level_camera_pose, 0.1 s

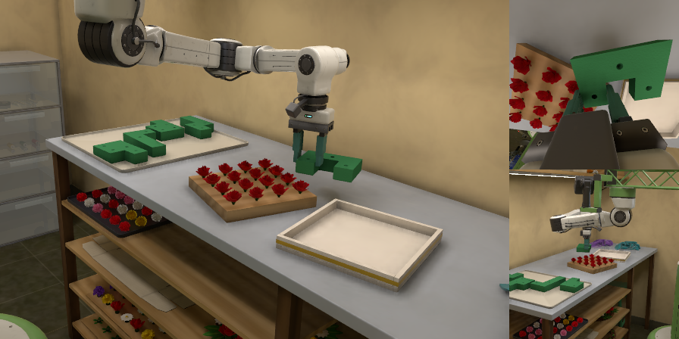R 144 379 1170, 0 100 0, 91 0 -41, 44. Base. Camera 484, 1 33 94, 100 -4 0
R536595542500600500591500459044 B500500500

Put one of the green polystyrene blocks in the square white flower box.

R541594529500600500587500452041
